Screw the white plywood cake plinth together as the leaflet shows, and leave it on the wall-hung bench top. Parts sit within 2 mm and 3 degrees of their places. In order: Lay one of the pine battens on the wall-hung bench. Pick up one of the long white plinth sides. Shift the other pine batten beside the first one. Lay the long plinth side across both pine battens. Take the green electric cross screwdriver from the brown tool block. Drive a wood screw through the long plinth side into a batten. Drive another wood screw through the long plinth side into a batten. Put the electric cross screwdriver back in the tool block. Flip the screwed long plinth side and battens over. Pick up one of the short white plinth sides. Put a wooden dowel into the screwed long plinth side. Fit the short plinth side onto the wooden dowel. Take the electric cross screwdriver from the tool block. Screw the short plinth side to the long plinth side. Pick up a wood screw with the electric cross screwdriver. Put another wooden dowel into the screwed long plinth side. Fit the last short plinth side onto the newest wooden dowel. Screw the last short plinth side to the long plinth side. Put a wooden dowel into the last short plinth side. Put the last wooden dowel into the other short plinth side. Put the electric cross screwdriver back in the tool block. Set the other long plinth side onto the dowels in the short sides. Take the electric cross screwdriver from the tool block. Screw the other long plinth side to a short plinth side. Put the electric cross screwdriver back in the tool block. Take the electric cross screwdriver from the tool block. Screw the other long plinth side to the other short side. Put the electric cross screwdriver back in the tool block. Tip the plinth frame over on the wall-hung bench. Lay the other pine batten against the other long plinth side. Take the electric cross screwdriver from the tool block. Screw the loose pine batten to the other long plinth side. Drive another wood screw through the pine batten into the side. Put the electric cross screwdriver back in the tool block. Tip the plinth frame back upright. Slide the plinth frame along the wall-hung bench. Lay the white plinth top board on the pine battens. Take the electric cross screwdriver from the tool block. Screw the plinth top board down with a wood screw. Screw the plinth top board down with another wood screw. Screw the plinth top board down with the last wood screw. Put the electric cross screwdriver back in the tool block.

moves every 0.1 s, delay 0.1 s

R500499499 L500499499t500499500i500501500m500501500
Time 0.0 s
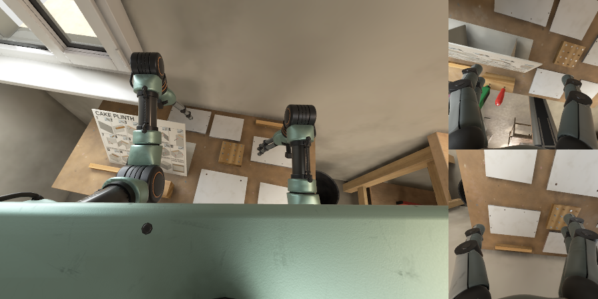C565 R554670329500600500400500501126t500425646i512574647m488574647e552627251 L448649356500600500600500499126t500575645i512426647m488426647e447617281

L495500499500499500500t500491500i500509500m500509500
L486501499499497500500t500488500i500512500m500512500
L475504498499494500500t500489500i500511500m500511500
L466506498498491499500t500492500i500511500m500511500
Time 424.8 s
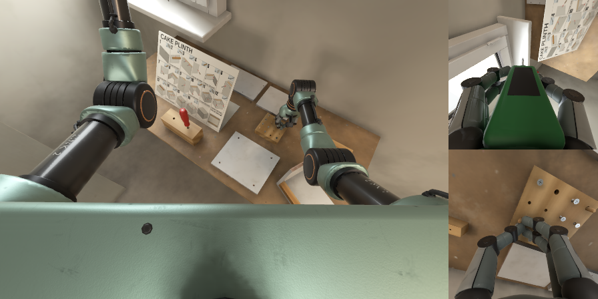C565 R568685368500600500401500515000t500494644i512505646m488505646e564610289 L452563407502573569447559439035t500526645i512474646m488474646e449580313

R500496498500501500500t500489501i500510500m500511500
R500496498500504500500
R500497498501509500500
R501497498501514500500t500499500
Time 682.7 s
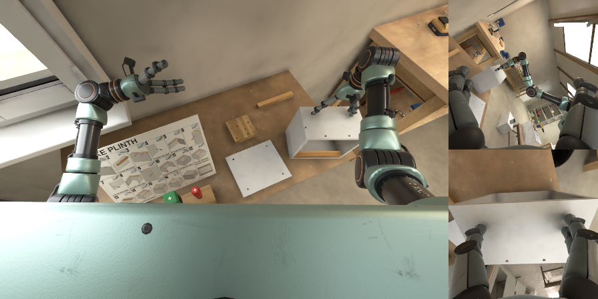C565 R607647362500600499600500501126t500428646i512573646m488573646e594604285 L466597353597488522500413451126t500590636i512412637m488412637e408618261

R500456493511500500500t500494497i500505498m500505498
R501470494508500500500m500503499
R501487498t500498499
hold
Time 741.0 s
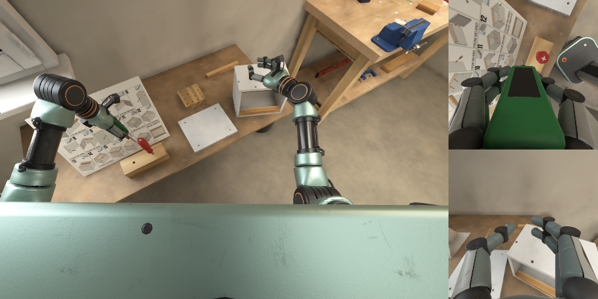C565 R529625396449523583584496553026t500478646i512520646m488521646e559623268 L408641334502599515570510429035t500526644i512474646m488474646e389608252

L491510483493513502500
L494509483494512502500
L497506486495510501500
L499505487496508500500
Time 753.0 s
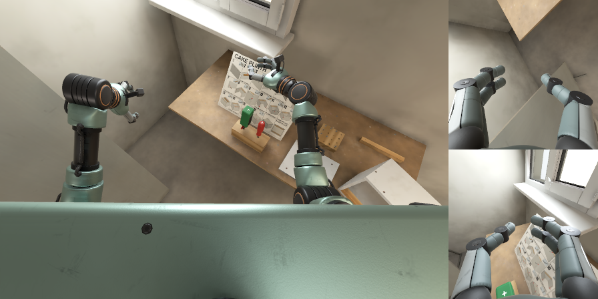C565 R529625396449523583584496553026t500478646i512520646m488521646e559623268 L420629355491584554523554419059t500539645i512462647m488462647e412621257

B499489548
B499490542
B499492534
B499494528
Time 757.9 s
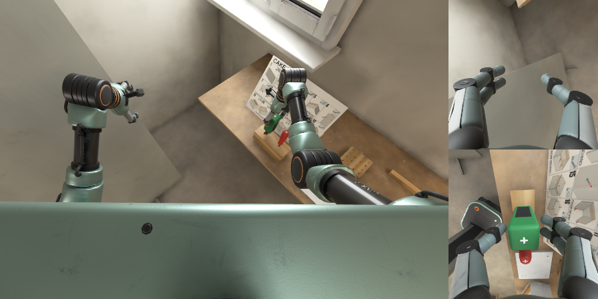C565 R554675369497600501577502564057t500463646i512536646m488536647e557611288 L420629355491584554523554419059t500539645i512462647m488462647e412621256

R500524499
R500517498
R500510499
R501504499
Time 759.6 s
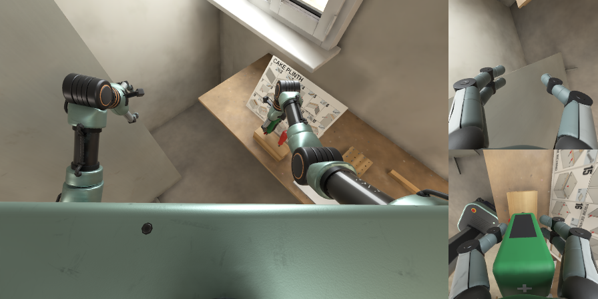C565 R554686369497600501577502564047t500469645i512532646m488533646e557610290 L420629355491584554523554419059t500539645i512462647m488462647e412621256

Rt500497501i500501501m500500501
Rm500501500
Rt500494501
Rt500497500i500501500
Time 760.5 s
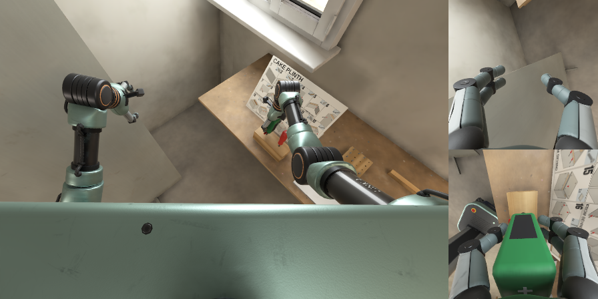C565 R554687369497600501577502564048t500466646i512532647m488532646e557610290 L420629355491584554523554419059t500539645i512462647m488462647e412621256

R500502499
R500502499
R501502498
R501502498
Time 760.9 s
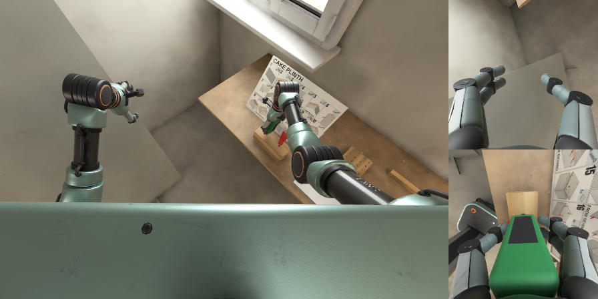C565 R554688369497600501577502564049t500466646i512532647m488532646e557609291 L420629355491584554523554419059t500539645i512462647m488462647e412621256

R501502498
R500500499
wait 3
R500500499
R500502499
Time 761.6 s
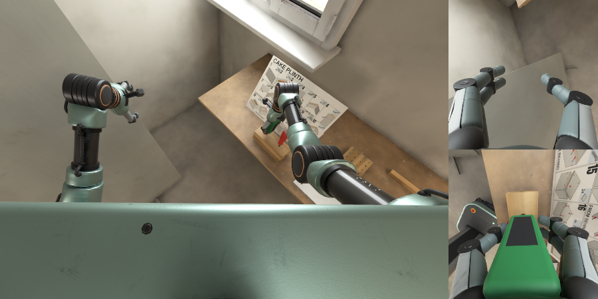C565 R554689369497600501577502564049t500466646i512532647m488532646e557609291 L420629355491584554523554419059t500539645i512462647m488462647e412621256

R500503499
R501503498
hold
hold
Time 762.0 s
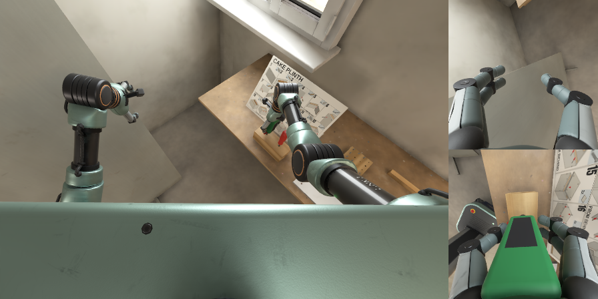C565 R554689370497600501576501564049t500466646i512532647m488532646e557608292 L420629355491584554523554419059t500539645i512462647m488462647e412621257

hold
hold
hold
hold
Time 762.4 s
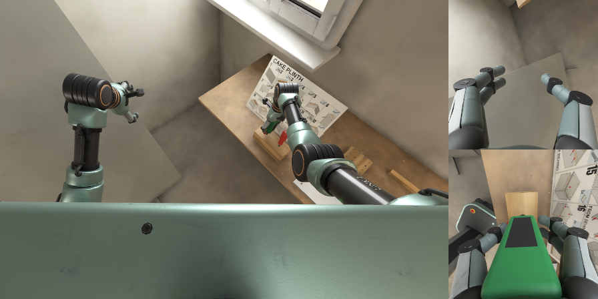C565 R554689370497600502576501564049t500466646i512532647m488532646e557608292 L420629355491584554523554419059t500539645i512462647m488462647e412621257

hold
Rt500505500i500495500m500495500
hold
Rt500505500i500495500
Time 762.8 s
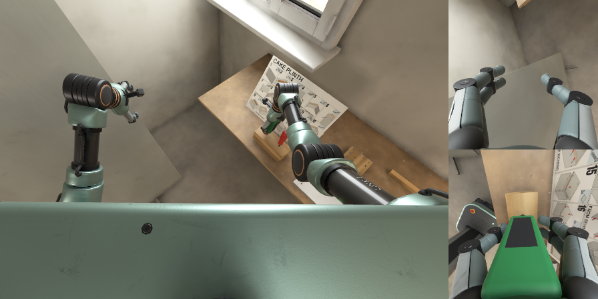C565 R554689370497600502576501564047t500467646i512531647m488532646e557608292 L420629355491584554523554419059t500539645i512462647m488462647e412621257

Rt500505500i500495500m500496500
Rt500504499i500497499m500498500
Rt500522493i500483495m500484496
Rt500537482i500471489m500472490
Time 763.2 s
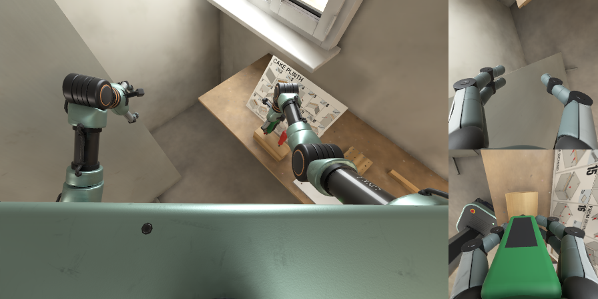C565 R554689370497600501576501564039t500471646i512527647m488527646e557608292 L420629355491584554523554419059t500539645i512462647m488462647e412621257

Rt500543475i500465484m500466485
Ri500466485
Rt500543475i500465484m500466485
hold
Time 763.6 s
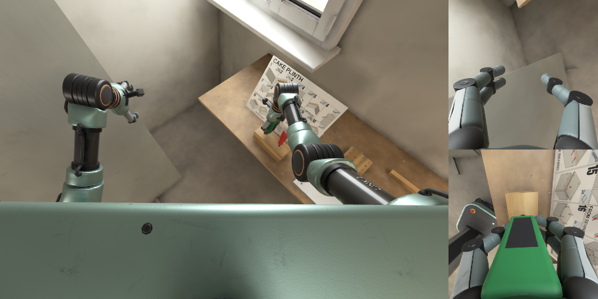C565 R554689370497600501576501564035t500473645i512525646m488526646e557608292 L420629355491584554523554419059t500539645i512462647m488462647e412621257

hold
hold
hold
hold
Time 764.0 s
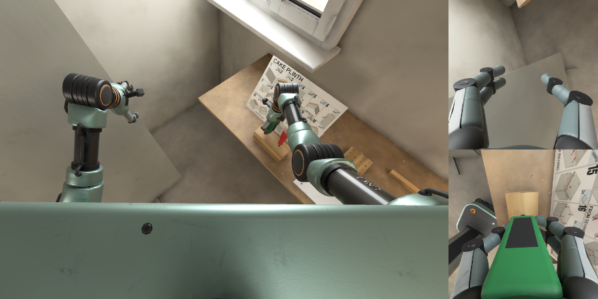C565 R554689370497600501576501564035t500474645i512525646m488526646e557608292 L420629355491584554523554419059t500539645i512462647m488462647e412621257

hold
hold
hold
hold
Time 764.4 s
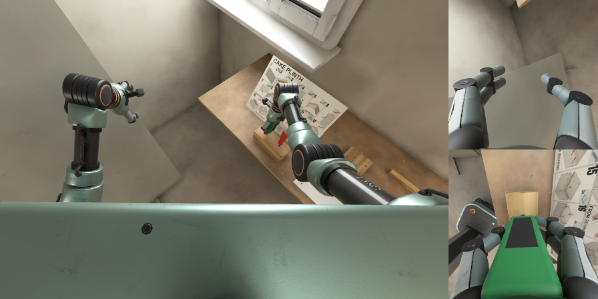C565 R554689370497600501576501564035t500474645i512525646m488526646e557608292 L420629355491584554523554419059t500539645i512462647m488462647e412621257

hold
hold
hold
hold
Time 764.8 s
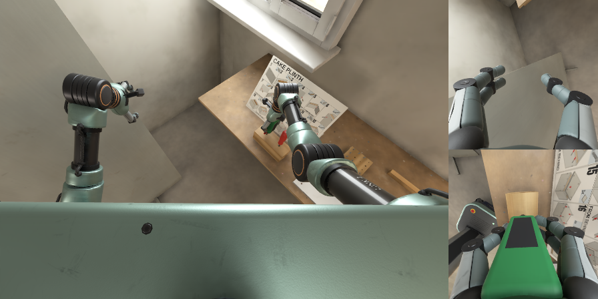C565 R554689370497600501576501564035t500474645i512525646m488526646e557608292 L420629355491584554523554419059t500539645i512462647m488462647e412621257

hold
hold
hold
hold
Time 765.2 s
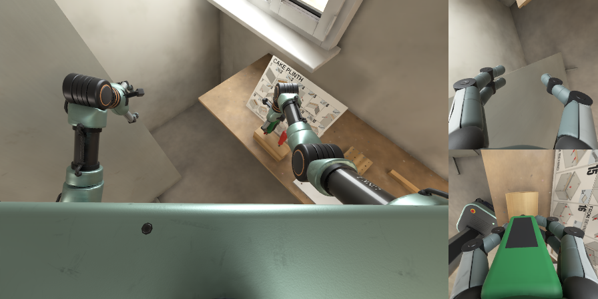C565 R554689370497600501576501564035t500474645i512525646m488526646e557608292 L420629355491584554523554419059t500539645i512462647m488462647e412621257

hold
hold
hold
hold
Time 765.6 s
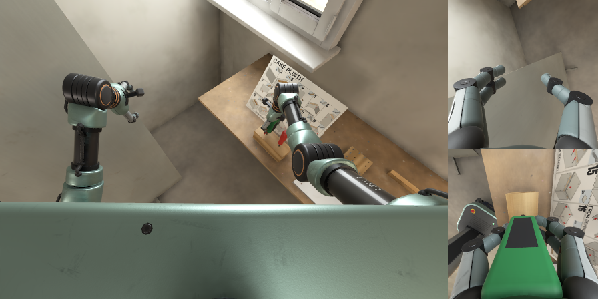C565 R554689370497600501576501564035t500474645i512525646m488526646e557608292 L420629355491584554523554419059t500539645i512462647m488462647e412621257

hold
hold
hold
hold
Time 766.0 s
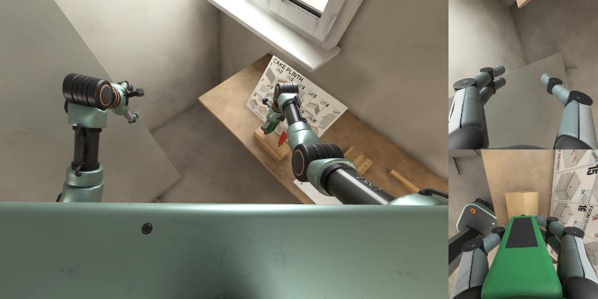C565 R554689370497600501576501564035t500474645i512525646m488526646e557608292 L420629355491584554523554419059t500539645i512462647m488462647e412621257

hold
hold
hold
hold
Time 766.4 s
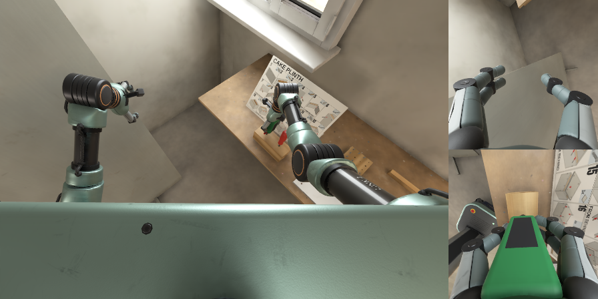C565 R554689370497600501576501564035t500474645i512525646m488526646e557608292 L420629355491584554523554419059t500539645i512462647m488462647e412621257

hold
hold
R501492498
R501483498
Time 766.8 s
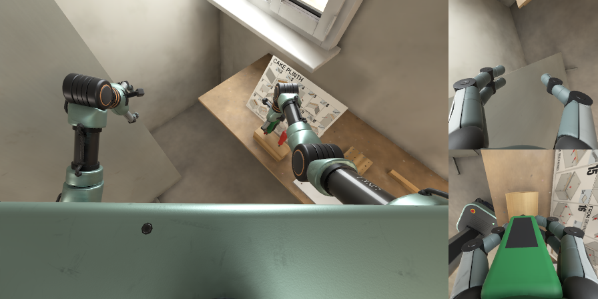C565 R554689370497600501576501564035t500474645i512525646m488526646e557608292 L420629355491584554523554419059t500539645i512462647m488462647e412621257

R500470499
R501461498
R507455499
R515456499499500499500
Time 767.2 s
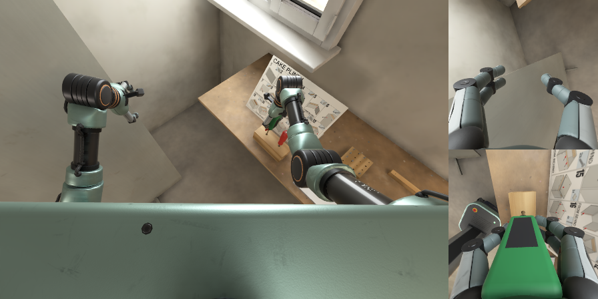C565 R554679369497600501577501564035t500474645i512525646m488526646e557611288 L420629355491584554523554419059t500539645i512462647m488462647e412621256

R531468500498499497500
R546481499497499496500
R553487497496498495500
R553487494496497495500
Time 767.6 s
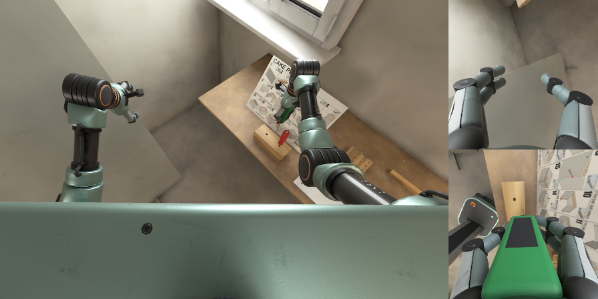C565 R566666369501600499576500565035t500474645i512525646m488526646e564610290 L420629355491584554523554419059t500539645i512462647m488462647e412621256

R551488490496495496500
R550489487495493496500
R549490484495491496500
R550492480494489497500
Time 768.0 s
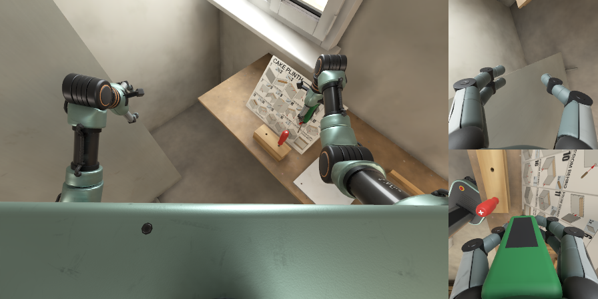C565 R587661366507600493571500570035t500474645i512525646m488526646e575608290 L420629355491584554523554419059t500539645i512462647m488462647e411621256

R547496477493487498500
R547498475492486499500
R544500473493485500500
R541501471494484501500
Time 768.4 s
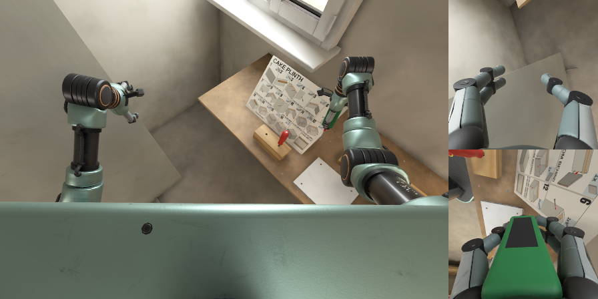C565 R609660356512598485557506582035t500474645i512525646m488526646e587606287 L420629355491584554523554419059t500539645i512462647m488462647e411621256

R540503469494483502500
R537504470494483503500
R536505470495483505500
R535506470497483506500
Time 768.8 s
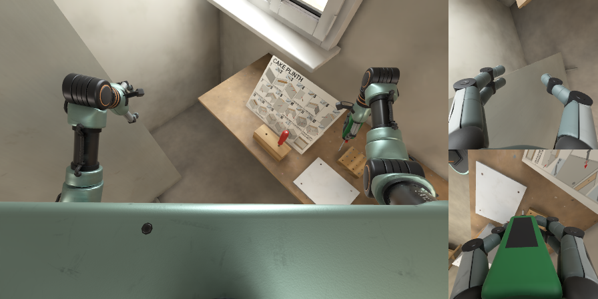C565 R626662344513597479535515593035t500474645i512525646m488526646e598606279 L420629355491584554523554419059t500539645i512462647m488462647e411621256

R536506470499483506500
R536507470500483507500
R534507472502484507500
R534507473504485508500
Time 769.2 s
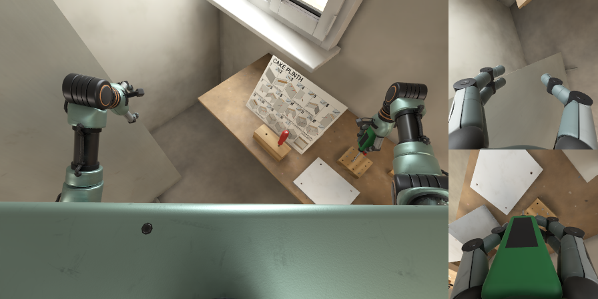C565 R643666331508598480505520598035t500474645i512525646m488526646e612602266 L420629355491584554522554419059t500539645i512462647m488462647e411621256

R531507477507487507500
R529507480509489506500t500542476m500465484
R523506485508492505500
R518505489507495504500
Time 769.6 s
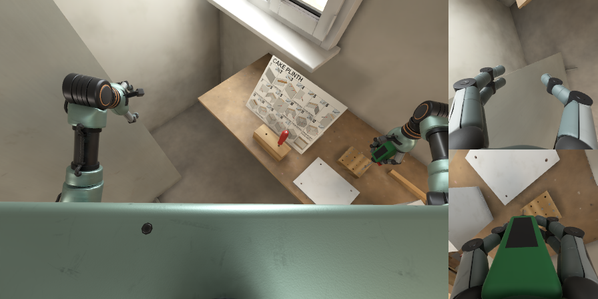C565 R656670322501600491486509599035t500474645i512525646m488526646e620596257 L420629355491584554522554419059t500539645i512462647m488462647e411621257

R513504493506497502500
R508501495505498501500
R504499497
hold
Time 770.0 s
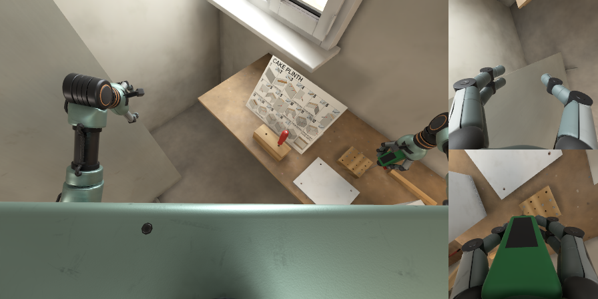C565 R662673320498600499481501598035t500473645i512525646m488526646e623594254 L420629355491584554522554419059t500539645i512462647m488462647e411621257

hold
hold
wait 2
R498497498
R497497498
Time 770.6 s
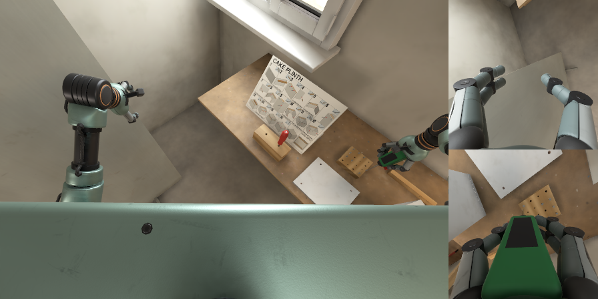C565 R662673320498600499481501598035t500473645i512525646m488526646e623594254 L420629355491584554522554419059t500539645i512462647m488462647e411621257

hold
hold
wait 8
R498501499
R498505499
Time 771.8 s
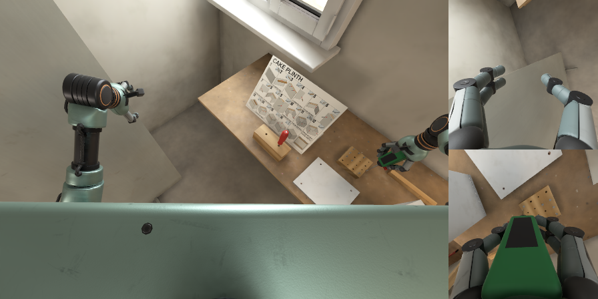C565 R661673320498600499481501598035t500473645i512525646m488526646e623594254 L420629355491584554522554419059t500539645i512462647m488462647e411621257

R498509500
R498511500
R498511500
R498509499
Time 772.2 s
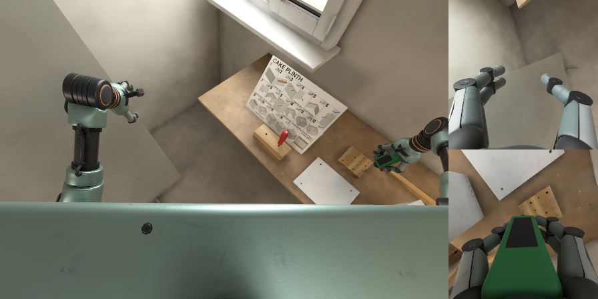C565 R661679320498600499481501598035t500473645i512525646m488526646e620597257 L420629355491584554522554419059t500539645i512462647m488462647e411621257

R499505499
R499502499
hold
hold
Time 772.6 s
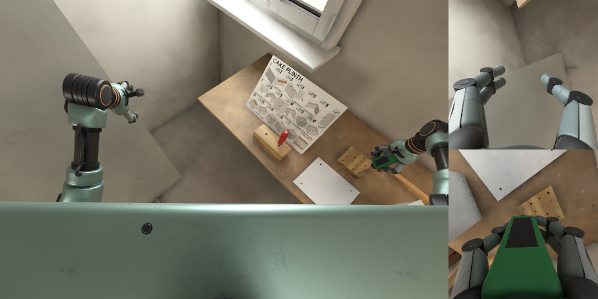C565 R661681320498600499481501598035t500473645i512525646m488526646e619598258 L420629355491584554522554419059t500539645i512462647m488462647e411621257

hold
R499498499
R499499499
R499500499
R499500499
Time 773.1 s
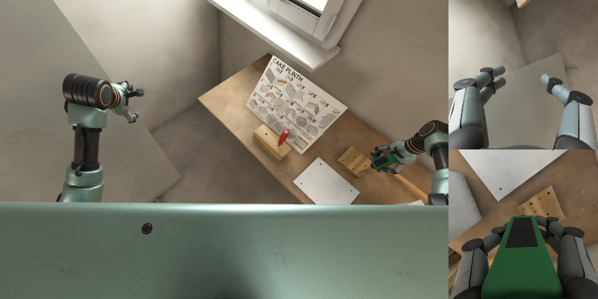C565 R661682320498600499481501598035t500473645i512525646m488526646e619598259 L420629355491584554522554419059t500539645i512462647m488462647e411621257

R499500499500496500500
R499500498500488500500
R499500498500483500500
R499500498500481500500
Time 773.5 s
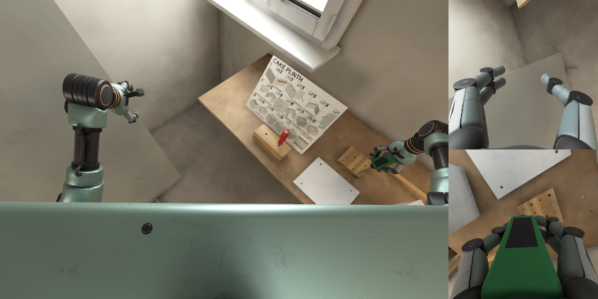C565 R661682320498600499470501596035t500474645i512525646m488526646e619598259 L420629355491584554523554419059t500539645i512462647m488462647e412621257

R499500498500480500500
R500499498501480500500
R500499498501481500500
R499499498500481500500
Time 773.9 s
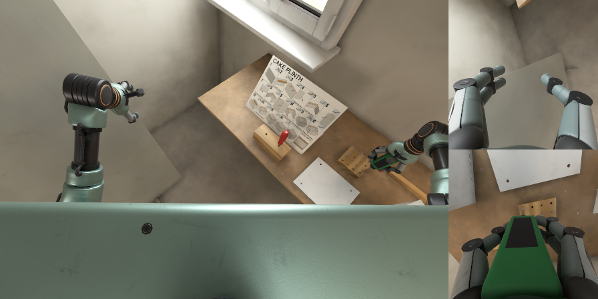C565 R661682320498600499442500581035t500474645i512525646m488526646e619598259 L420629355491584554523554419059t500539645i512462647m488462647e411621257

R499499499500481500500
R500499499500481500500
R500499499500481500500
R500499498500481500500
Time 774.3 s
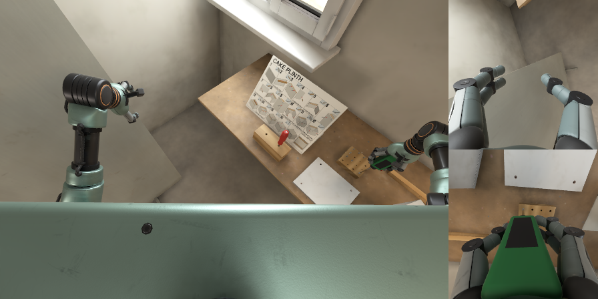C565 R662682320499600498421500562035t500474645i512525646m488526646e618598259 L420629355491584554523554419059t500539645i512462647m488462647e412621257

R499500498500481500500
R500499498500481500500
R500499499500481500500
R500500499500481500500
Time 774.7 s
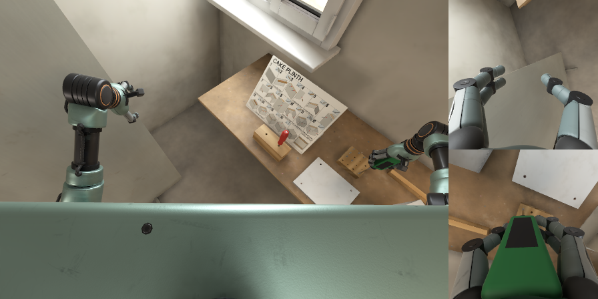C565 R662682320499600498407500537035t500474645i512525646m488526646e619598259 L420629355491584554523554419059t500539645i512462647m488462647e412621257

R500500499500481500500
R500499498500481500500
R500499498500481500500
R500500499500480500500
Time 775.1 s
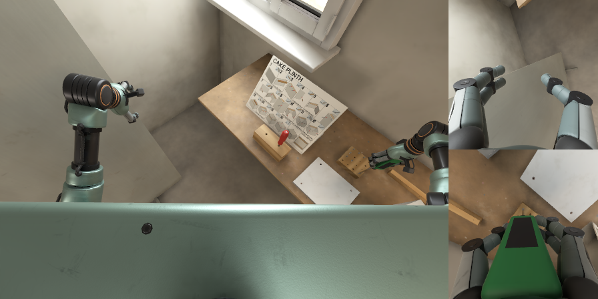C565 R662682319500600498401500513035t500474645i512525646m488526646e619598259 L420629355491584554523554419059t500539645i512462647m488462647e412621257

R500500499500485500500
R499500499500493500500
hold
hold
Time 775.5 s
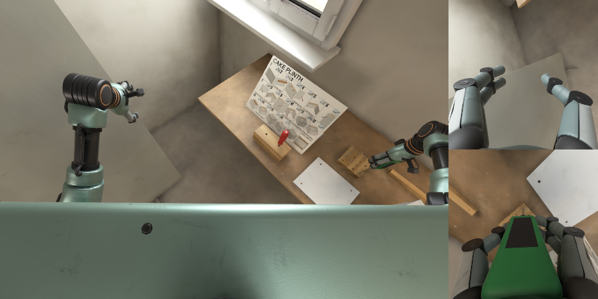C565 R662682320500600497400500495035t500474645i512525646m488526646e619598259 L420629355491584554523554419059t500539645i512462647m488462647e412621257

hold
hold
hold
hold
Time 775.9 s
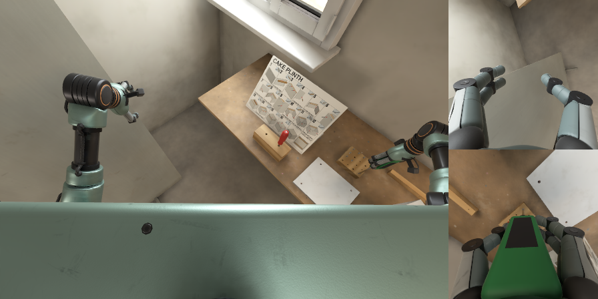C565 R662682320500600497400500495035t500474645i512525646m488526646e618598260 L420629355491584554523554419059t500539645i512462647m488462647e412621257

hold
hold
hold
hold
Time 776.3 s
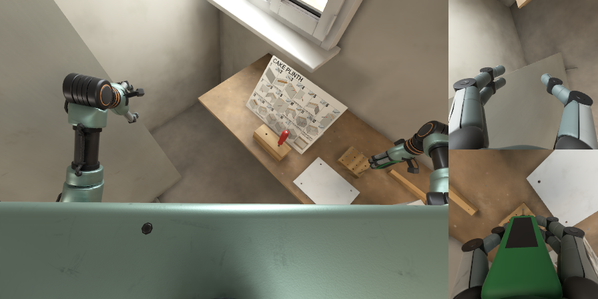C565 R662682320500600497400500495035t500474645i512525646m488526646e618598259 L420629355491584554523554419059t500539645i512462647m488462647e412621257

hold
R500496499
R500493499
R500487499
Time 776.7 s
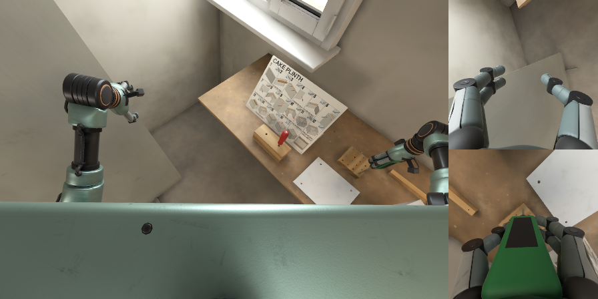C565 R662682319500600497400500495035t500473645i512525646m488526646e618598259 L420629355491584554523554419059t500539645i512462647m488462647e411621257

R499482499501501500500
R498480498
R499480499
R499483499501500500500
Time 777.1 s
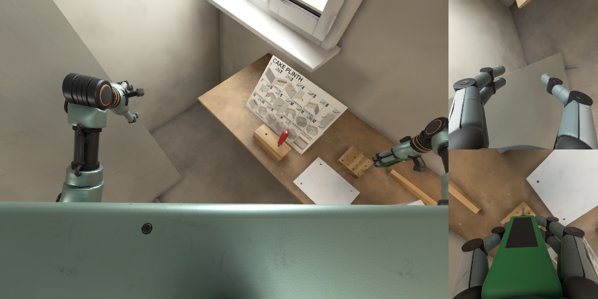C565 R662676319500600498400500496035t500473645i512525646m488526646e621596255 L420629355491584554522554419059t500539645i512462647m488462647e411621257

R499486499
R498490499
R499492499
hold
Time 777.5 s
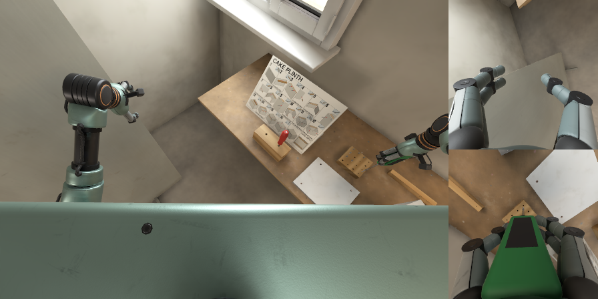C565 R662671319500600499400500496035t500474645i512525646m488526646e623594253 L420629355491584554522554419059t500539645i512462647m488462647e411621257

hold
hold
Lt500502501i500498500m500498500
Lt500511503i500489502m500489502
Lt500520503i500476502m500476502
